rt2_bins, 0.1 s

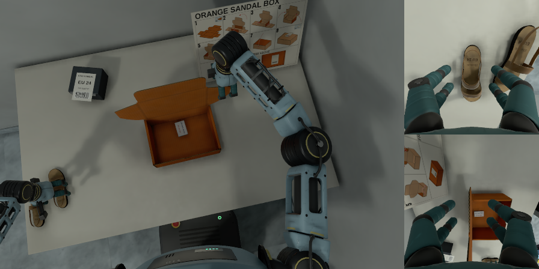R 596 -150 264, 0 0 -100, -99 -11 0, 56, tips 19 -36 131, 19 36 132, -19 37 131, -19 -36 131. L 338 496 51, 0 -1 -100, -25 97 -1, 69, tips 19 41 131, 19 -44 131, -19 -43 131, -19 41 131. Base. Camera 251 -38 1118, 22 -3 -98, -13 -99 0

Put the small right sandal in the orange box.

0 128 128 128 128 128 128 127 128 128 128 128 128 128 128 128 128 128 128 128 128 128 122 128 128 128 115 128 127 128 128 130 128 128 130 128 128 127 128 128 128 128
